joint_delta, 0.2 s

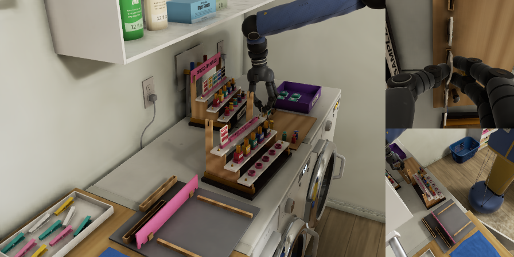R joints 102 29 -139 49 -72 38 -73, 942 -528 83, -16 -1 -99, -99 -2 16, 0, tips 0 -11 176, 15 13 178, -15 9 178. Torso joints 738. Camera 431 815 720, 48 -75 -46, -85 -53 -4

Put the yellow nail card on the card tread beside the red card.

R519512510536492486514500t500502499i500498500m500497499
